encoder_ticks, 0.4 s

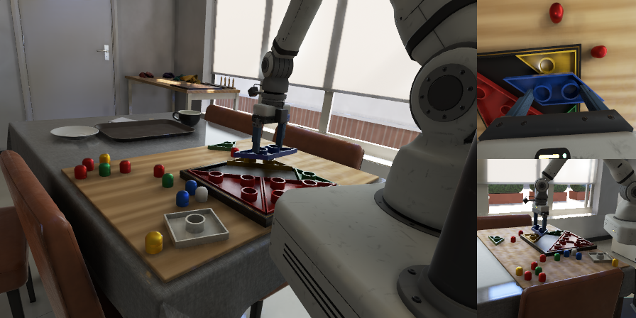R joints -3 37 110 -1 33 -21, 565 27 88, 0 -1 -100, 42 -91 1, 92. Torso joints 484. Camera -200 398 321, 89 -33 -32, -32 -94 9
2012,2471,3295,2041,2426,1807,92,484

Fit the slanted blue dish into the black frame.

1885,2474,3290,2047,2429,1928,81,484
